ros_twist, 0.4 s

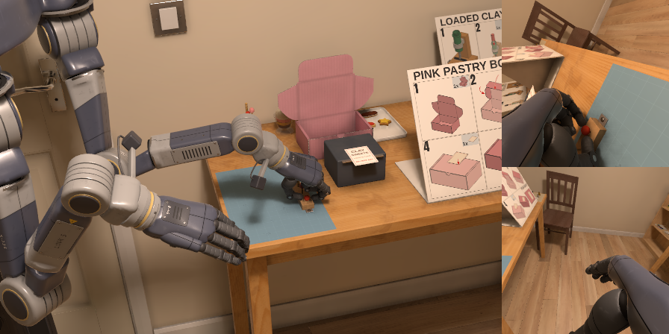R 410 -220 203, 12 43 -89, 99 -12 8, 96, tips 15 -12 123, 21 106 124, 4 106 125, -13 107 122, -28 104 102. L 566 184 12, 4 32 -95, -100 6 -2, 7, tips 17 -31 106, 18 -63 109, 6 -44 71, -10 -41 63, -21 -39 57. Base. Camera 586 -1042 828, -10 86 -51, 99 7 -7

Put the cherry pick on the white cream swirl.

right_twist: {linear: {x: 0.000, y: 0.000, z: 0.000}, angular: {x: 0.00, y: 0.00, z: 0.00}}
right_gripper: {position: 0.096}
right_thumb: {thumb_x: 0.000, thumb_y: 0.000, thumb_z: 0.000}
right_index: {index_x: 0.000, index_y: 0.000, index_z: 0.000}
right_middle: {middle_x: 0.000, middle_y: 0.000, middle_z: 0.000}
right_ring: {ring_x: 0.000, ring_y: 0.000, ring_z: 0.000}
right_little: {little_x: 0.000, little_y: 0.000, little_z: 0.000}
left_twist: {linear: {x: 0.000, y: 0.001, z: 0.005}, angular: {x: 0.00, y: 0.00, z: 0.00}}
left_gripper: {position: 0.007}
left_thumb: {thumb_x: 0.000, thumb_y: 0.003, thumb_z: 0.000}
left_index: {index_x: 0.000, index_y: 0.000, index_z: 0.000}
left_middle: {middle_x: 0.000, middle_y: 0.000, middle_z: 0.000}
left_ring: {ring_x: 0.000, ring_y: 0.000, ring_z: 0.000}
left_little: {little_x: -0.001, little_y: 0.000, little_z: 0.003}
cmd_vel: {linear: {x: 0.000, y: 0.000}, angular: {z: 0.000}}
